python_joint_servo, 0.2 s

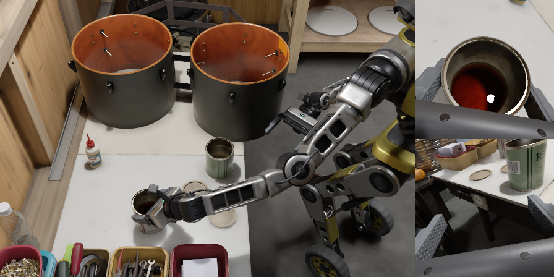R joints 27 -4 -80 88 -121 19 -34, 228 306 74, -4 98 -18, 100 4 0, 110. L joints -2 64 38 35 -87 58 -66, 337 790 82, 77 16 -62, 21 -98 0, 91. Torso joints 361. Camera -286 1159 1164, 47 -47 -75, -70 -71 0
right.servo_j([0.466, -0.064, -1.401, 1.528, -2.112, 0.325, -0.587])
right.gripper.move(0.110)
left.servo_j([-0.036, 1.111, 0.666, 0.611, -1.520, 1.016, -1.159])
left.gripper.move(0.091)
torso.move(0.361)

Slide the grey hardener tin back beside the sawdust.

right.servo_j([0.467, -0.065, -1.402, 1.527, -2.111, 0.324, -0.587])
left.servo_j([-0.027, 1.112, 0.658, 0.603, -1.520, 1.016, -1.164])
left.gripper.move(0.081)
